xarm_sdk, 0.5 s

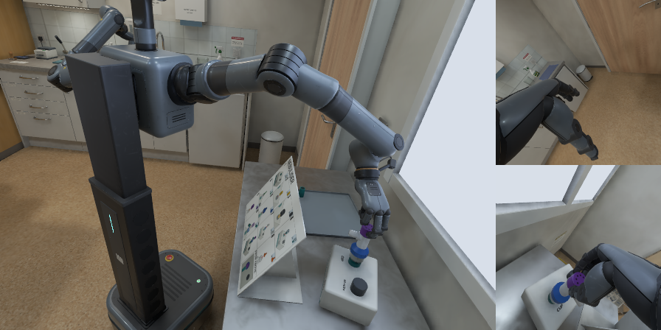R 174 -769 1030, -2 -6 -100, -79 -61 5, 25, tips 17 27 123, 25 67 124, 6 70 124, -14 42 56. L 343 495 1263, 0 0 -100, -100 0 0, 96, tips 17 13 122, 29 -106 123, 6 -107 125, -18 -107 121. Base. Camera -500 -783 1526, 72 47 -50, 59 -81 8
right.set_servo_cartesian([174.3, -768.9, 1029.8, 176.9, -1.8, -51.9])
right.set_gripper_position(223)
right.move_thumb(16.5, 26.7, 123.0)
right.move_index(25.3, 66.9, 124.4)
right.move_middle(5.6, 69.9, 124.0)
right.move_ring(-13.5, 42.4, 56.4)
left.set_servo_cartesian([343.0, 495.2, 1262.8, 180.0, -0.1, -90.0])
left.set_gripper_position(850)
left.move_thumb(16.9, 12.7, 121.9)
left.move_index(29.1, -106.0, 123.5)
left.move_middle(5.6, -107.0, 124.6)
left.move_ring(-18.0, -107.0, 121.0)
base.move(0.0, 0.0, 0.0)

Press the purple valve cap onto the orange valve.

right.set_servo_cartesian([174.4, -768.7, 1009.0, 177.0, -1.6, -51.9])
right.set_gripper_position(0)
right.move_thumb(24.6, 69.8, 101.0)
right.move_index(23.3, 43.6, 115.4)
right.move_middle(5.6, 45.5, 113.8)
right.move_ring(-13.3, 41.7, 56.8)
left.set_servo_cartesian([343.2, 493.6, 1263.6, 180.0, 0.0, -90.0])
